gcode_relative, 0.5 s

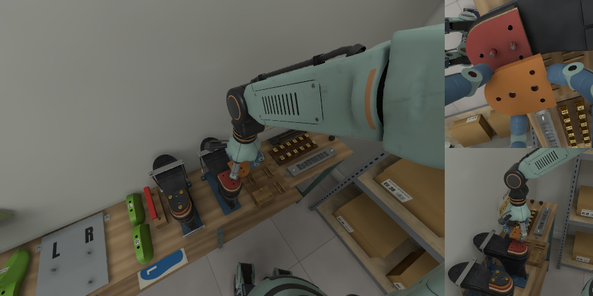R 329 206 1050, 0 0 -100, 97 -26 1, 58, tips 0 -37 147, 32 19 146, -33 18 146. Base. Camera 45 221 1519, 59 9 -80, 14 -99 0

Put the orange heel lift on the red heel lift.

G91 G1 X-6.8 Y5.7 Z-0.6 A0.0 B0.0 C0.0 S43.6
